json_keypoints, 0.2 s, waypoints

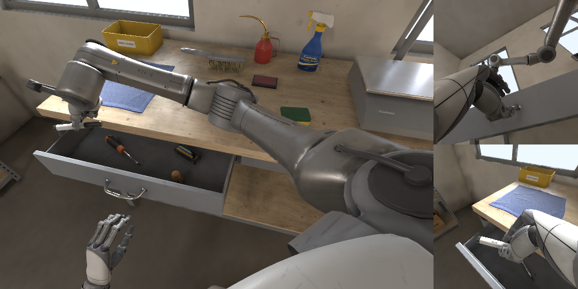R 740 76 213, 11 49 -86, 90 -42 -12, 4, tips 16 35 134, 17 62 135, 7 49 67, -11 47 60. L 445 61 53, 62 -77 -14, -24 -2 -97, 32, tips 15 -26 134, 25 -75 135, 6 -75 135, -11 -75 131. Camera 122 -38 669, 56 -33 -76, -51 -86 0
{"right": {"points": [726.2, 17.1, 316.3, 729.2, 81.3, 214.2, 750.6, 71.2, 211.3], "thumb": [16.1, 35.3, 134.0], "index": [17.2, 62.3, 134.9], "middle": [7.0, 48.5, 67.4], "ring": [-11.2, 46.7, 60.5]}, "left": {"points": [371.0, 154.3, 69.2, 438.9, 60.8, 27.5, 451.5, 62.0, 78.2], "thumb": [14.6, -26.3, 134.3], "index": [24.7, -74.5, 135.2], "middle": [6.2, -75.0, 135.1], "ring": [-11.2, -75.2, 131.3]}}

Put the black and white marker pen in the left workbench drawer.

{"right": {"points": [748.7, 60.2, 299.5, 755.3, 124.5, 197.9, 772.9, 115.5, 195.3], "thumb": [18.0, 52.0, 128.9], "index": [19.6, 47.6, 129.2], "middle": [6.9, 48.5, 68.1], "ring": [-11.2, 46.8, 60.5]}, "left": {"points": [371.0, 154.6, 69.3, 438.8, 61.2, 27.3, 451.4, 62.2, 78.3], "thumb": [14.6, -26.0, 134.0], "index": [24.7, -75.2, 136.0], "middle": [6.3, -75.3, 135.2], "ring": [-11.2, -75.9, 131.4]}}
